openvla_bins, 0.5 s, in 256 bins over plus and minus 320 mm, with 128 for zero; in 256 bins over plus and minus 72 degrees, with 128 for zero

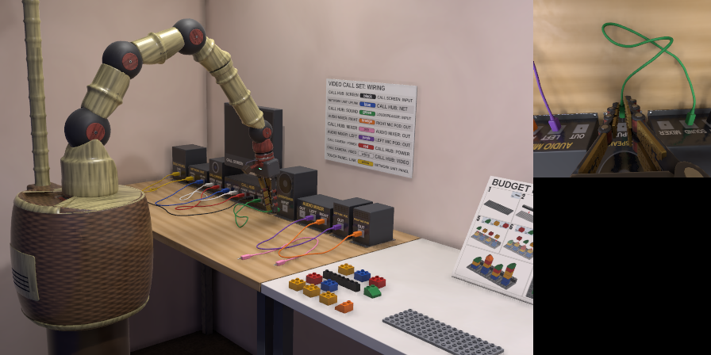R 21 102 2327, 15 93 33, -61 -17 77, 11. Base. Camera 1451, 0 -98 -21

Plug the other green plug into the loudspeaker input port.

132 127 131 127 126 128 0 128 128 128
